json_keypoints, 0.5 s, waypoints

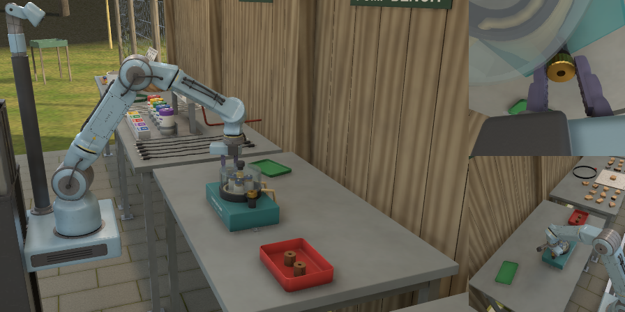R 574 -104 112, 0 0 -100, -93 38 0, 28. Base. Camera 103 -1548 671, 30 90 -32, 95 -32 -1
{"arm": {"points": [574.1, -103.7, 231.8, 596.5, -113.2, 111.9, 551.8, -94.8, 111.8]}, "base": [0.0, 0.0, 0.000]}

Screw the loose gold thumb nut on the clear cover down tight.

{"arm": {"points": [563.4, -113.2, 232.7, 567.4, -133.1, 112.7, 559.2, -93.5, 112.7]}, "base": [0.1, -0.2, 0.000]}
